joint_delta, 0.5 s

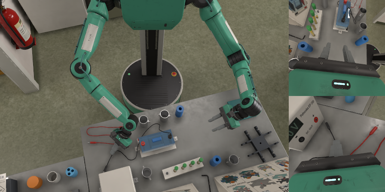R joints 73 19 -104 66 -150 76 111, 787 -214 24, 58 -50 -64, -65 -76 0, 0. L joints 41 35 -16 81 81 -92 123, 688 303 187, 18 -67 -72, -97 -26 1, 40. Torso joints 757. Camera 1097 -9 1361, -44 -3 -90, -1 100 -2

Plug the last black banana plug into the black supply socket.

R497534496574485532528500 L500500500499500500500500
